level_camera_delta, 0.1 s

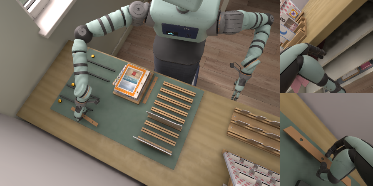R -435 1034 290, -7 100 3, -55 -1 -84, 8, tips 14 25 90, 15 53 91, 5 37 54. L 454 1111 439, 0 100 1, 27 -1 96, 81, tips 13 10 103, 18 -89 104, 3 -90 105. Base. Camera 1832, -10 92 37, 99 10 0

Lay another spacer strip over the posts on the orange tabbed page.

R536488520499518499492t500503499i500496499m500500500 L500500500500500500500 B500500500
